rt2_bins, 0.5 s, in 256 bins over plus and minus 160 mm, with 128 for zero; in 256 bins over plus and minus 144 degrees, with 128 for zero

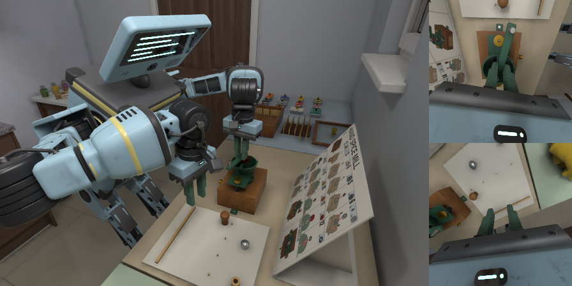R 466 -252 182, 0 0 -100, -25 -97 0, 29. L 504 -19 179, 0 -2 -100, -98 19 0, 13. Base. Camera 704 -645 577, -37 80 -48, 91 41 -3

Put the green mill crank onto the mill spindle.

0 128 128 128 128 128 128 189 129 128 126 128 128 130 255 128 128 128
